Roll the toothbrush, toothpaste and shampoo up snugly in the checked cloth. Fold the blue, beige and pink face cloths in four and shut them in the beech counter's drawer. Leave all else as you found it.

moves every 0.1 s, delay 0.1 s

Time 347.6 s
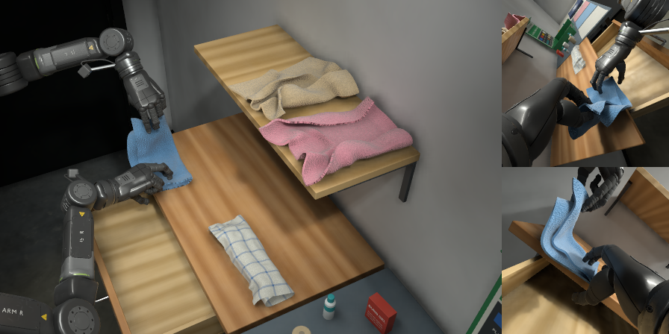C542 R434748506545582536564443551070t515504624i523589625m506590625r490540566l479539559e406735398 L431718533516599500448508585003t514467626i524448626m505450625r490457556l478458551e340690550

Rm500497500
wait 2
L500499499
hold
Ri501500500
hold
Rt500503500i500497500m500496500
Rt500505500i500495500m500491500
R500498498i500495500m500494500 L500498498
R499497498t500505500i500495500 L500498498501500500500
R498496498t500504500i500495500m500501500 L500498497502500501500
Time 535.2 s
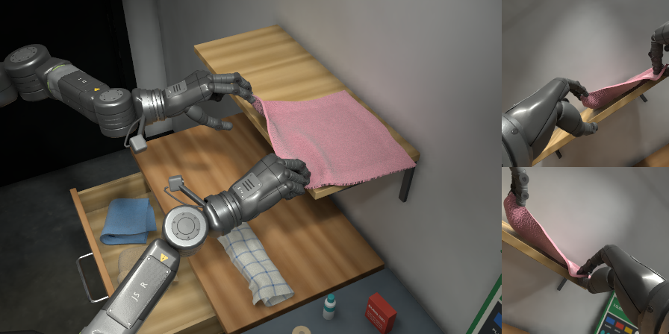C542 R515661423573553543546415526000t515536625i524549625m508550626r490543556l478542551e424680336 L488655465581556518445583488060t515490625i524416626m506416625r490460566l478461559e379661508

L494504502499501499500
L493506502
L493507502
L493506503
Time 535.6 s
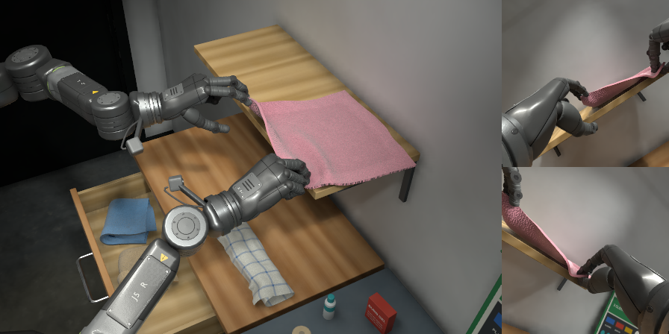C542 R515661423573553543546415526000t515536625i524549625m508550626r490543556l478542551e424680336 L487658465581555517446583488060t515490625i524416626m506416625r490460566l478461559e378663510

L493505504
L493504504
L494504505
L494503505e497499505
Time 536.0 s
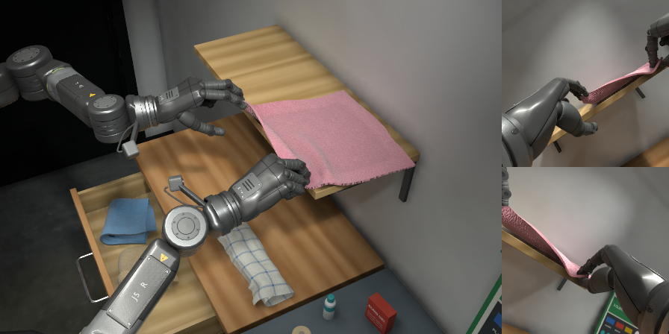C542 R515661423573553543546415526000t515536625i524549625m508550626r490543556l478542551e424680336 L484660467581555517446583488060t515490625i524416626m506416625r490460566l478461559e377664513

L494503506
L494501506i499500499
L494503507
L494501508
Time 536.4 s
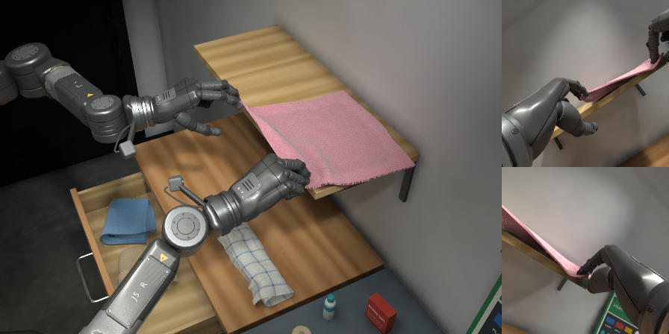C542 R515661423573553543546415526000t515536625i524549625m508550626r490543556l478542551e424679336 L482662469581555517446583488060t515490625i524416625m506415625r490460566l478461559e375665516

L493501508m501500500
L493500509
L493500510m501501500
L493499510i499500501
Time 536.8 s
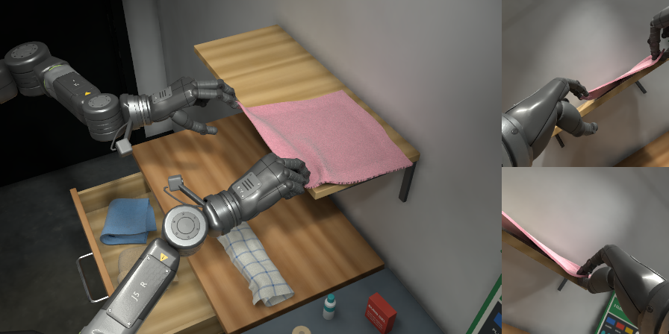C542 R515661423573553543546415527000t515536625i525549625m508550626r490543556l478542551e424679336 L480663472581556517446583488060t515490625i525416625m507414625r490460566l478461559e374666519

L494499509i498500501
L495498508
Li496500500m500503499
hold
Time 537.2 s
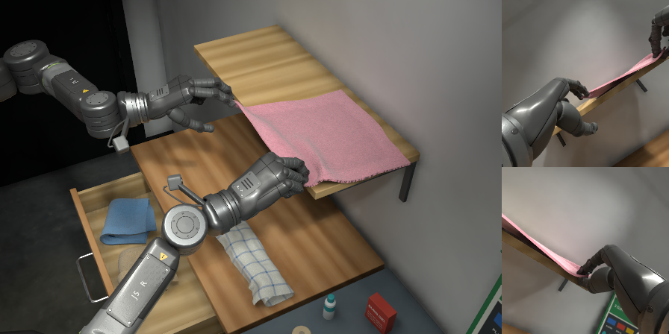C542 R515661424573553543546415527000t515536625i525549625m509550626r490543556l478542551e424679336 L479663474581556516445583489061t515490625i526416626m507414626r490460566l478461559e372666522

Lm500504499
Li495500500
hold
L499498503m500504499
L500498502i495500499
L501499500
L501499498500497500500i495499499m500504500
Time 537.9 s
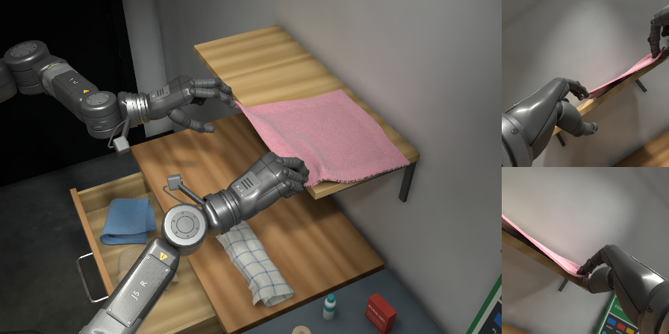C542 R515661424573553543546415527000t515536625i525549625m509550626r490543556l478542551e424679336 L479664473581556516445583489060t515490625i524416625m506415625r490460566l478461559e372666521

L502500496
L502499495m501503500e505499492
L502500496499498499500e504498493
L501499498m502501500
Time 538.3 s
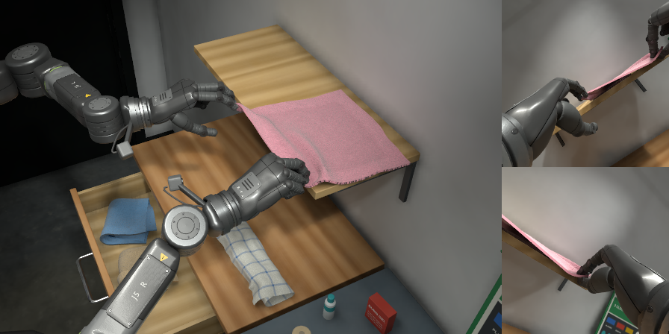C542 R515661423573553543546415526000t515536625i525549625m509550626r490543556l478542551e424680336 L481664471581556518445583488059t515490625i522416625m505417625r490460566l478461559e374666518

Li499498500
hold
Lm501500500
hold
Li499495500m498507500
Li498500501m498506501
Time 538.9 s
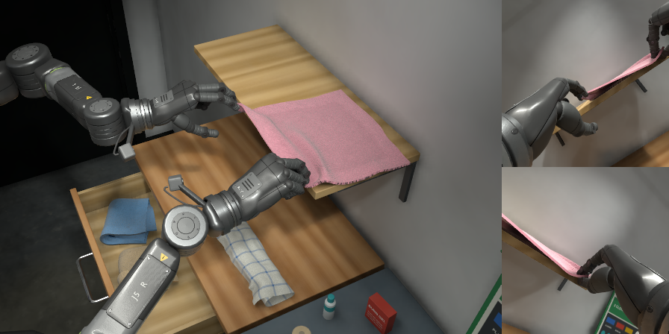C542 R515661423573553543546415526000t515536625i525549625m509550626r490543556l478542551e424680336 L481664470581556519446583487060t515490625i522415625m506416625r490460566l478461559e375666517

Lm498507500
Li498500501m500507500
Li499497500m500508499
Li499496500
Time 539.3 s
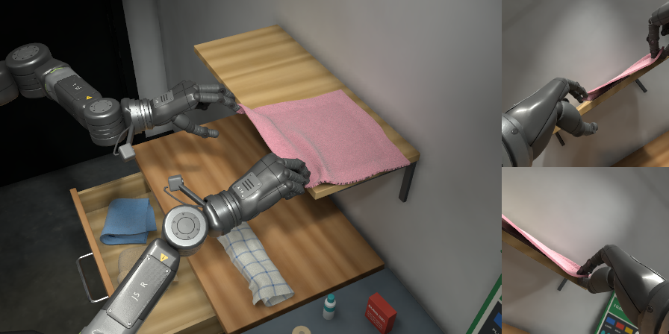C542 R515661423573553543546415526000t515536625i525549625m509550626r490543556l478542551e424680336 L481664470581556519446583487056t515490625i522417626m504422626r490460566l478461559e375666517

Li499495500
Li499496500
Li499496500
Li499496500
hold
Li499496500
hold
Li499491499m501507500
Li498495500m500505501
Li498496500m500509498
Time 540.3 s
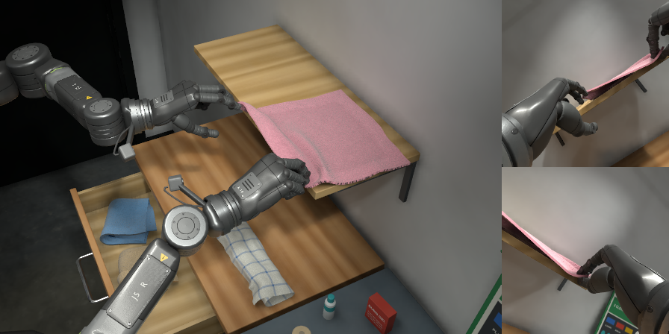C542 R515661423573553543546415526000t515536625i525549625m509550626r490543556l478542551e424680336 L481664470581556519446583487056t515490625i522411627m503427626r490460566l478461559e375666517

Li498498500m500509497
Li499497500m501509497
Li500497500m501508497
Li500497500m501508496
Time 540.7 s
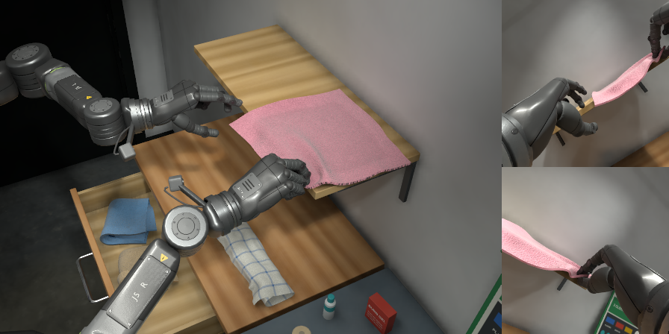C542 R515661423573553543546415526000t515536625i524549625m509550626r490543556l478542551e424680336 L481664471581556519446583487054t515490625i521406627m504438624r490460566l478461559e375666517

Li500496500m500508496
Li500495499m500508496
Li500495499m500508496
Li500494498m500507495
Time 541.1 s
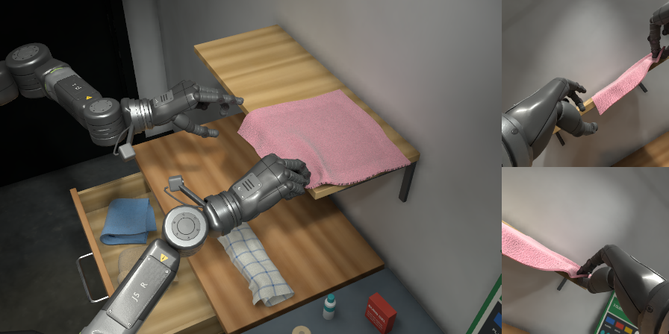C542 R515661423573553543546415526000t515536625i524549625m509550626r490543556l478542551e424680336 L481664470581556519446583487051t515490625i521401626m504448619r490460566l478461559e375666517

Lm501507495
Li500497499m501507495
Lm500506495
hold
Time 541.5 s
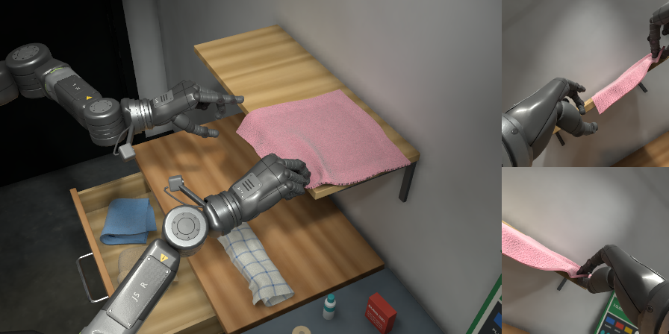C542 R515661423573553543546415526000t515536625i524549625m509550626r490543556l478542551e424680336 L481664470581556519446583487048t515490625i521397625m505457613r490460566l478461559e375666517

hold
L499499499i502512502m500483509
L500500498i503521501m501460515
L502501496
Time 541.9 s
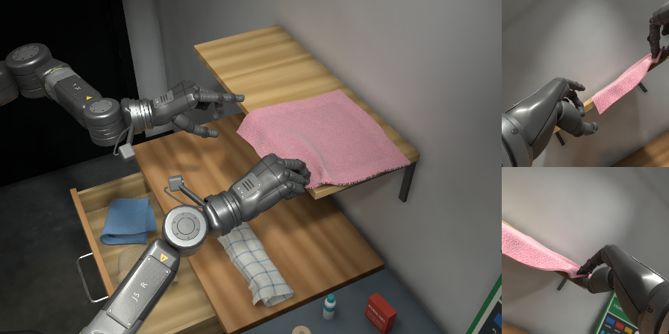C542 R515661423573553543546415526000t515536625i524549625m509550626r490543556l478542551e424680336 L481664470581556519446583487048t515490625i521397625m505457612r490460566l478461559e375666517

L503501494i501509499m501474506
L504501494500500499500m501488502
L504501495m500494500
L504501495501500499500
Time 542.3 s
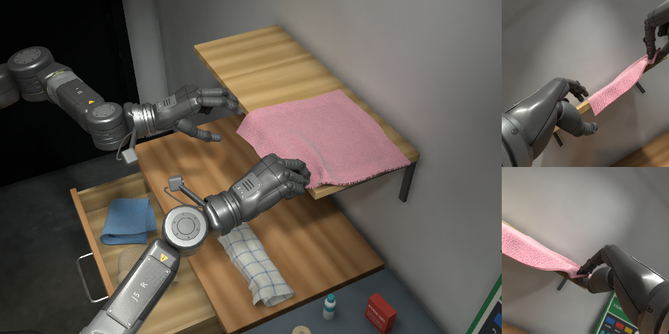C542 R515661423573553543546415526000t515536625i524549625m509550626r490543556l478542551e424680336 L483665468581555519446583487059t515490625i524415625m506418625r490460566l478461559e377666514

L504501495501500499500
L504501496
L504500497500500499500
L504500496500500498500
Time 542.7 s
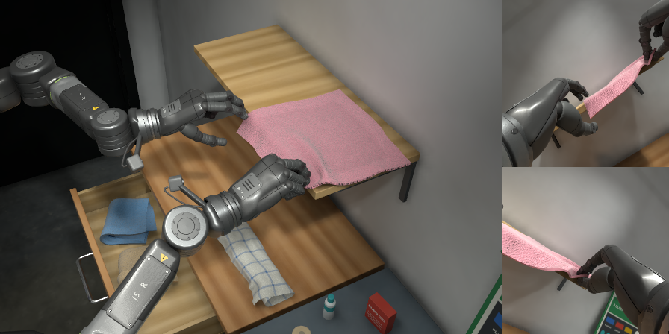C542 R515661423573553543546415526000t515536625i524549625m509550626r490543556l478542551e424680336 L485666466582554520447584488060t515490625i524415625m506415625r490460566l478461559e378667511

L505500497
L507500499500499498500
L508499499501499498500
L508500500501499498500
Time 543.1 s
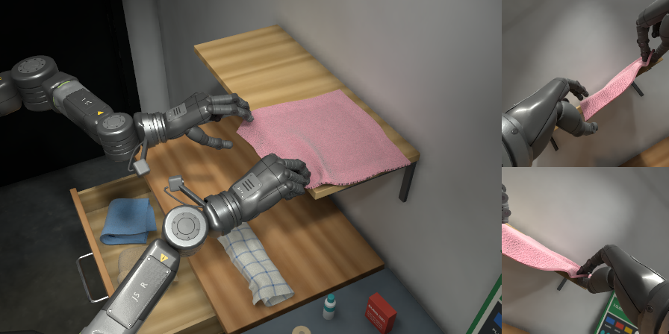C542 R515661423573553543546415526000t515536625i524549625m509550626r490543556l478542551e424680336 L488666464583552520449585487060t515490625i524415625m506415625r490460566l478461559e380669508

L509499501
L509499502500500499500
L508498503e503498492
L508498504500500499500e503498492
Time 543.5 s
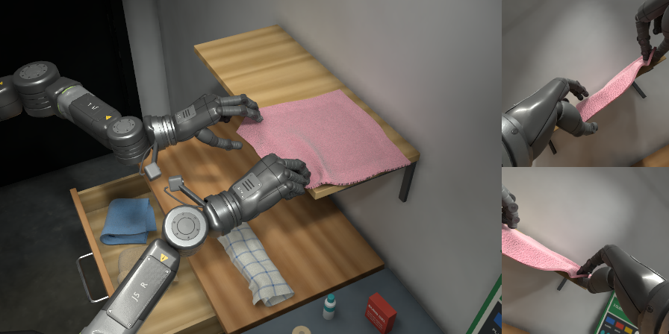C542 R515661423573553543546415526000t515536625i524549625m509550626r490543556l478542551e424680336 L493667465583551521451586488060t515490625i524415625m506415625r490460566l478461559e381670505

L508498504e502499492
L508498504
L507498505
L505498504
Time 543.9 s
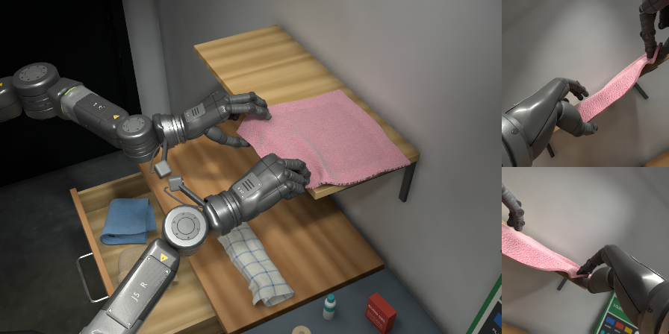C542 R515661423573553543546415526000t515536625i524549625m509550626r490543556l478542551e424679336 L497666466584550521451587488060t515490625i524415625m506415625r490460566l478461559e382669502

L503498503
hold
hold
hold
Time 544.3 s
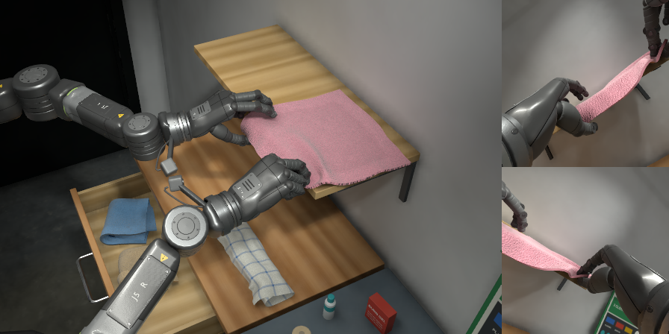C542 R515661423573553543546415526000t515536625i524549625m509550626r490543556l478542551e424679336 L499666467584550521451587488060t515490625i524415625m506415625r490460566l478461559e382669501

L498499501500500498500
L497499501500500497500
L496501501501501495500
L495501501502501493500
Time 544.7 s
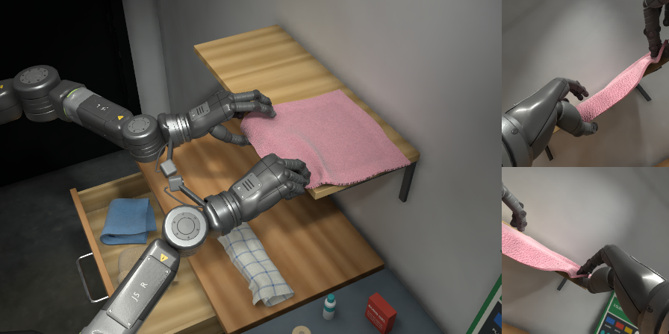C542 R515661423573553543546415526000t515536625i524549625m509550626r490543556l478542551e424679336 L499666467585547521454588488060t515490625i524415625m506415625r490460566l478461559e382670501

L495501501502501492500
L495500500502502492500
L496501500501502493500
L496500500501501495500
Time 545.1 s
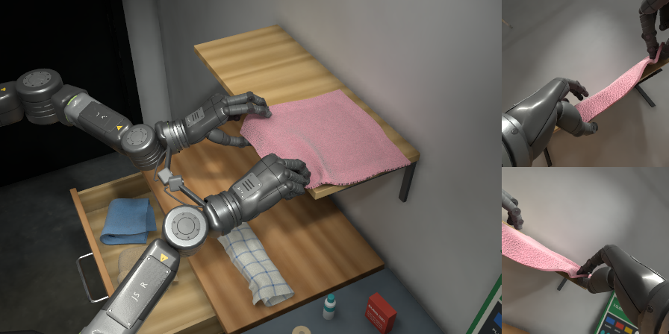C542 R515661423573553543546415526000t515536625i524549625m509550626r490543556l478542551e424679336 L498667467591537521464593492060t515490625i524415625m506415625r490460566l478461559e382673504

hold
hold
hold
hold
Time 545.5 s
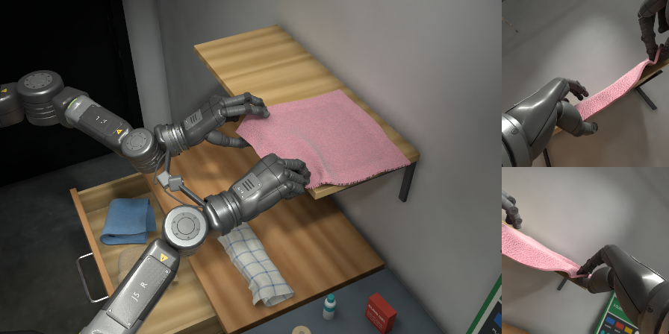C542 R515661423573553543546415526000t515536625i524549625m509550626r490543556l478542551e424679336 L497667467592534520467594493060t515490625i524415625m506415625r490460566l478461559e381675504

hold
hold
L499498501t500496499i500505500m500505500
L500497501
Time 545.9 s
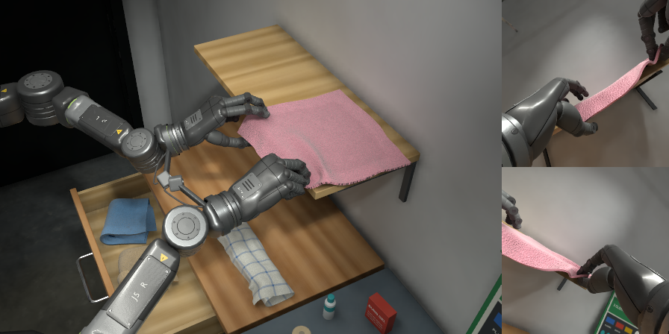C542 R515661423573553543546415526000t515536625i524549625m509550626r490543556l478542551e424679336 L497667467592534520467594493060t515490625i524415625m506416625r490460566l478461559e381675504

Lt500495500i500505500
L498496500499500500500t500496500i500505500m500504500
L496496500499500501500t500496500i500505500m500505500
L494495499t500496500i500505500
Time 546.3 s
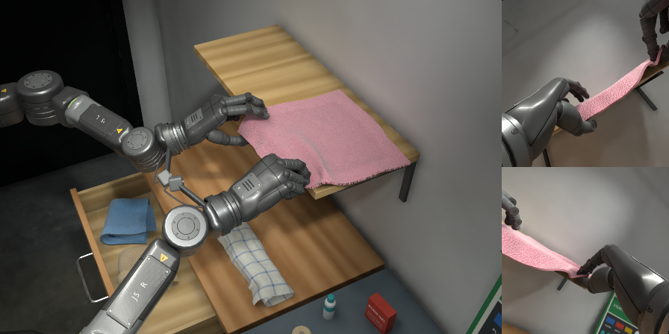C542 R515661423573553543546415526000t515536625i524549625m509550626r490543556l478542551e424679336 L497666467592535520466594492048t515484624i524422625m506422625r490460566l478461559e381675504

L493495498500500502500t500496500i500505500m500504500
L493495498499500503500i500505500m500504500
L494495499499500503500t500496500i500505500m500504500e499492502
L495496499t500496500i500505500m500504500
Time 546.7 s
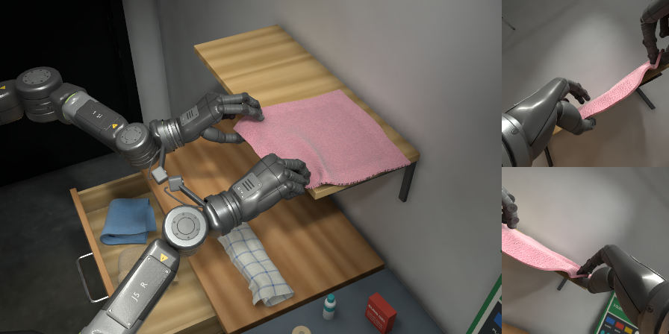C542 R515661423573553543546415526000t515536625i524549625m509550626r490543556l478542551e424679336 L495665466590538520463592491038t515480624i524429625m506427625r490460566l478461559e381673505

L495496499500500502500t500496500i500505500m500504500
L495495499499500503500t500496500i500505500m500504500
L495495499499500503500t500496500i500505500m500504500
L496495500499500503500t500496500i500505500m501504500
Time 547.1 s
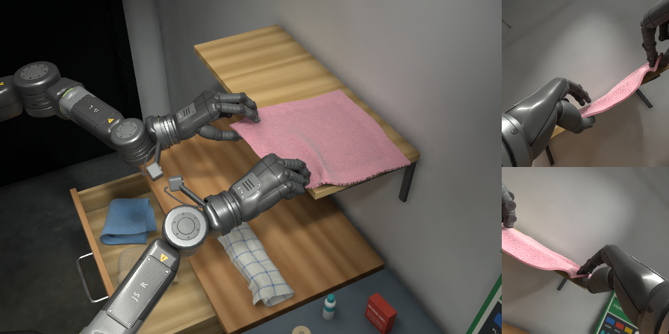C542 R515661423573553543546415526000t515536625i524549625m509550626r490543556l478542551e424680336 L494664465589541519460591491028t515476624i524435625m506432625r490460566l478461559e381671506

L497495500499500503500t500496500i500505500m501504500
L497496500500500503500t499496500i500505500m500504500
L497497499500500503500t499496500i500505500m500504500
L497497500499500502500t500496500i500506500m500504500
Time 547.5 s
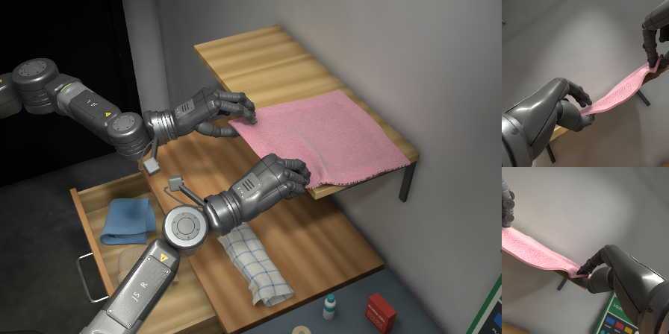C542 R515661423573553543546415526000t515536625i524549625m509550626r490543556l478542551e424680336 L493663465587546519456589490017t515471624i524441626m506437625r490460566l478461559e380669507

L497497500499500502500t500496500i500506500m500504500
L497498501499500502500t500495500i500506500m500504500
L497499500500500502500t500495500i500506499m500504500
L497500500500500502500t500495500i500507499m500504500
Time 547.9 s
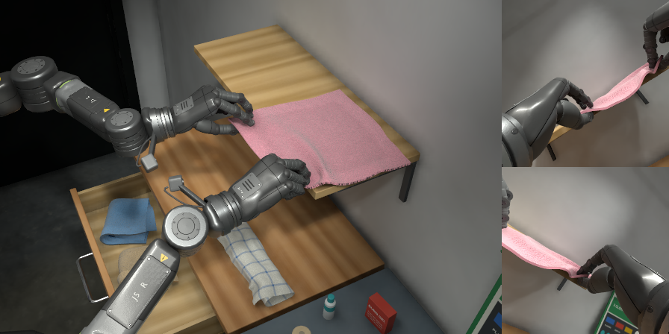C542 R515661423573553543546415526000t515536625i524549625m509550626r490543556l478542551e424680336 L492662465585549519453587489008t515467625i524447626m506442625r490460566l478461559e380668507

Lt500494499m500505500
Lt500494500m500505500
Lt500494500i499504499m500505500
Lt500496500m500505500
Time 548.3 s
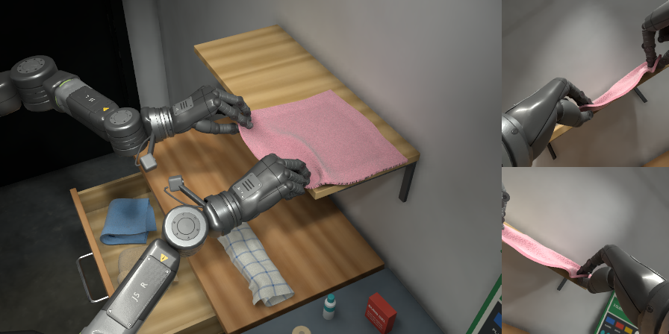C542 R515661423573553543546415526000t515536625i524549625m509550626r490543556l478542551e424680336 L492663465585550519451587489001t515464625i525449626m507447625r490460566l478461559e380667507

Lt500498499m500506500
Lt501490497i498505498m499504498
Lt502480494i497509497m499507496r500499498l501499498
Lt503472490i495511495m498510493r500500497
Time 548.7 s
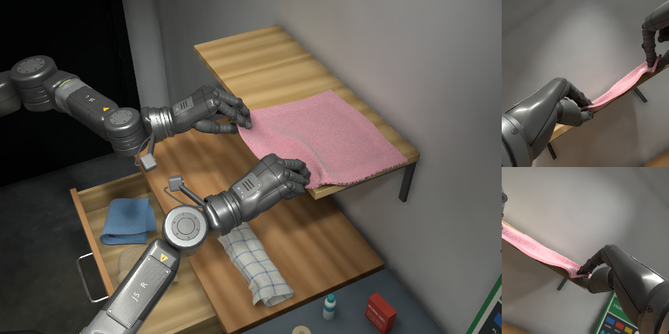C542 R515661423573553543546415526000t515536625i524549625m509550626r490543556l478542551e424680336 L492663465585550519451587489000t515465626i525451625m506449626r490460566l478461559e380667507

Lt503471489i495512495l501499497
Lr500500497
Lr500500497l500500498
Lr500500497l500500498
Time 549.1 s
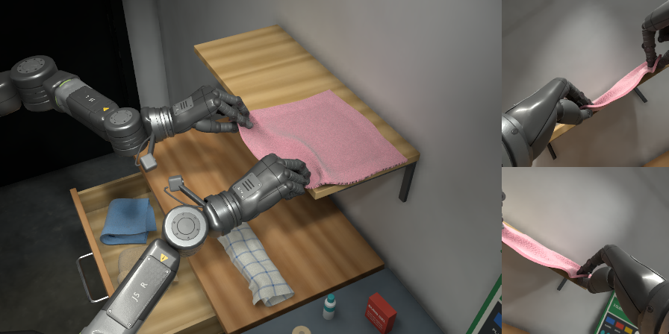C542 R515661423573553543546415526000t515536625i524549625m509550626r490543556l478542551e424680336 L492663465585550519451587489000t515461625i525450626m504452624r490460562l479460556e380667507

Lr500500497l500500498
Ll500499498
R498498500 L497497501r500499497l500499498
R496496499500499501500 L496495501500500501500l500499498
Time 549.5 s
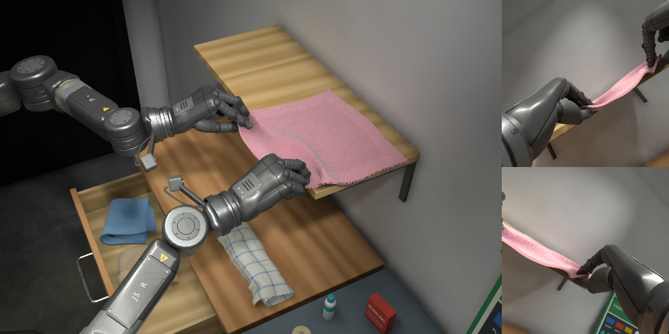C542 R515661423573553543546415526000t515536625i524549625m509550626r490543556l478542551e424680336 L492663465585550519451587489000t515461625i525450626m504452624r490460559l479460553e380667507

R493493499 L494492501r500499498l500499498
R491490498499499500500 L491490500500500502500
R489489498499499500500 L489489501499500502500r500499499
R487489499500499501500e496490493 L487488503499500502500e494488507
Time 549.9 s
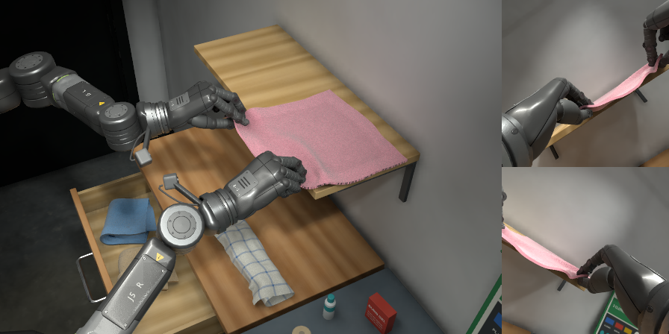C542 R513659422572554543546416528000t515536625i524549625m508550626r490543556l478542551e423678334 L489660465583552519449586489000t515461625i526450626m504452624r490459557l478458551e379666508

R484492501500498501500e496492493 L485491504500501502500r499499499e494490509
R483494502 L482493507r499499499
R481496506499498500500 L481496510
R480496509 L480496512500501501500
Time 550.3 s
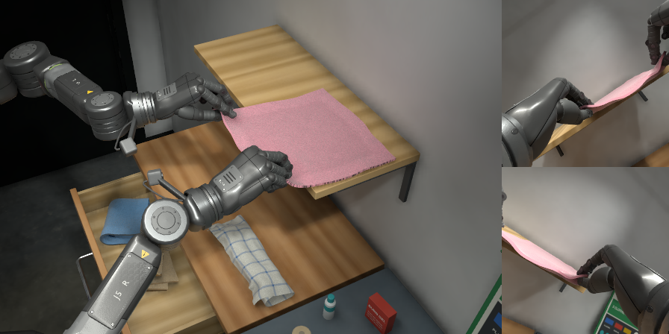C542 R507657423571555545547416529000t515536625i524549625m508550626r490543556l478542551e421675331 L483657467583554518448584489000t515461625i526450626m504452624r490458556l478458551e376662513

R478495511500498500500 L479496513
R477496513 L478496514
R477496514500499501500 L478496516500501501500e486496520
R477497516 L477497517e484496521
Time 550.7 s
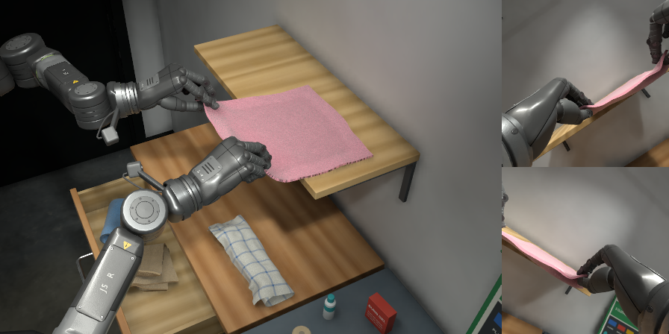C542 R498655427570555546546416530000t515536625i524549625m508550626r490543556l478542551e420675331 L475656472582554517447584490000t515461625i526450626m504452624r490457556l478458551e372662521

R477497517499499500500 L477497518499501501500e484498520
R476497518499498500500 L477497518e483499520
R476497518 L478498518
R477497517500499500500 L478498517500501500500
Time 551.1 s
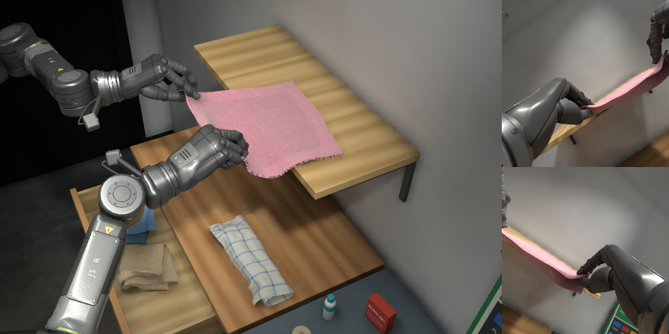C542 R488655435568556547546417532000t515536625i524549625m508550626r490543556l478542551e422675333 L465655480582555515446583490000t515461625i526450626m504452624r490457556l478458551e364661531

R477499516500499500500 L478498517
R477499516500498500500 L478498517500500501500
R478499515 L478499516e482499515
R478499515500499501500e505496509 L478499515e481498515
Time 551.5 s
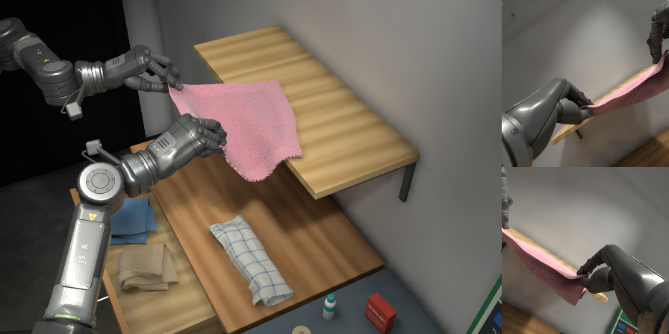C542 R479654441567556548545417532000t515536625i524549625m508550626r490543556l478542551e424675336 L456655487581556515445583490000t515461625i526450626m504452624r490457556l478458551e356662539

R478498515499499501500 L478499515500500501500e479497515
R478498514 L478499515
R477499515499499500500 L478500514
R478499515500499500500 L478500514500500501500
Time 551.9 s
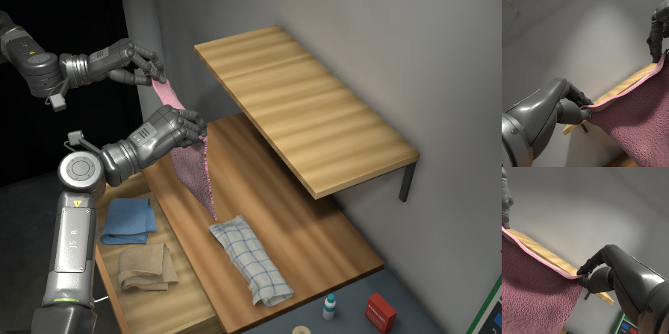C542 R470655448566557549546418533000t515536625i524549625m508550626r490543556l478542551e426674340 L447655493581557515444582490000t515461625i526450626m504452624r490457556l478458551e348661545

R478499515500499501500 L478499515
R478500514499499501500 L478499515
R478500514 L478500515499500501500
R478500514500499500500e505495515 L478501515e474500512
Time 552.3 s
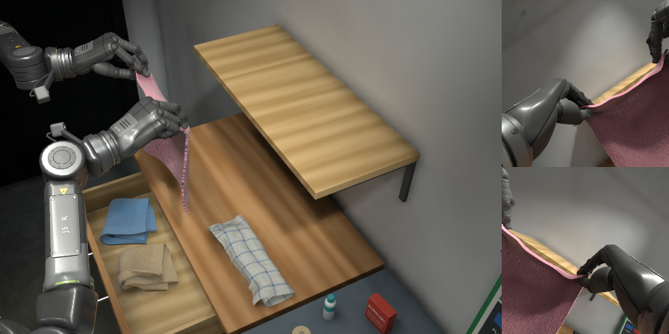C542 R461655454565558549546418535000t515536625i524549625m508550626r490543556l478542551e429673346 L438655500581557515444582490000t515461625i526450626m504452624r490457556l478458551e338662551

R478500515500498501500 L479500515500500501500
R479500515 L479500514
R480501515499499501500 L479500514500500501500
R480501515 L480501515
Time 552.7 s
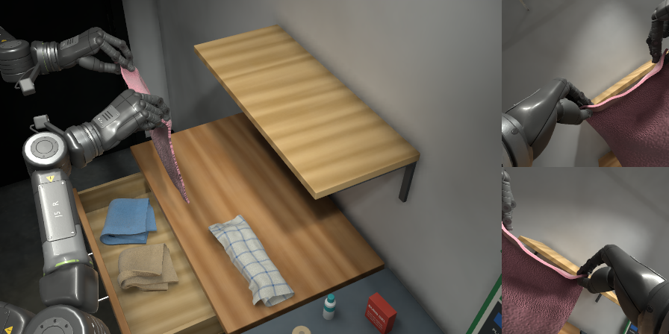C542 R452655461563559550546419536000t515536625i524549625m508550626r490543556l478542551e431671354 L430656506580559515442581489000t515461625i526450626m504452624r490457556l478458551e327663555

R480501515499499500500 L480500516500500501500
R481501515499499501500 L481501516
R482500515499499501500e503493522 L481501516500500501500
R482501516499499501500e503493521 L482502516
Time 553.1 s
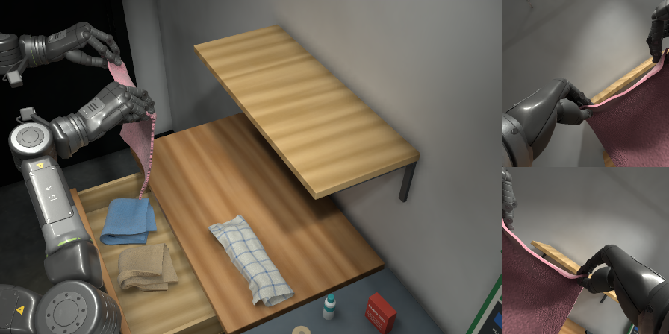C542 R444656467562560550547420537000t515536625i524549625m508550626r490543556l478542551e434670363 L421657513579560515441580489000t515461625i526450626m504452624r490457556l478458551e316665558

R482502516499498501500e502496522 L482501516500500501500
R482503516e502498522 L482503516
R482504517500498500500e501498523 L482504517500499501500
R482505517500498500500 L482506517499499502500
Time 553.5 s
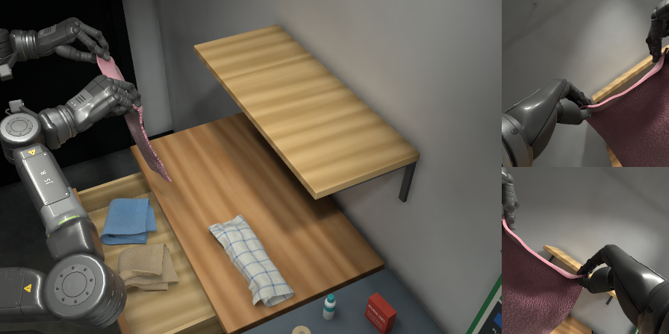C542 R437658475560561551547421539000t515536625i524549625m508550626r490543556l478542551e434668372 L414658521578560515441580489000t515461625i526450626m504452624r490457556l478458551e303667559

R483507517499498501500 L483507517499499502500
R483509517 L483507517500499501500
R484509517499499501500 L484509516500499501500
R485510516499499501500 L485510516500499502500
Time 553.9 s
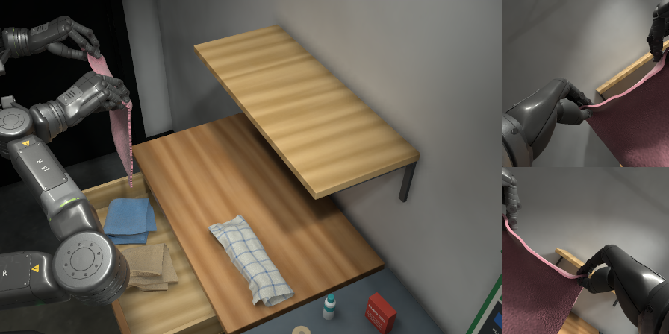C542 R429662483558562552547422541000t515536625i524549625m508550626r490543556l478542551e434668383 L407662529577562515439578487000t515461625i526450626m504452624r490457556l478458551e291670558

R487511514499499501500e498501519 L487511515500499502500
R489512513499499501500e497501517 L489511514500499502500
R490512512499499502500e497504516 L491513512
R491514511e497506515 L492514510500500502500
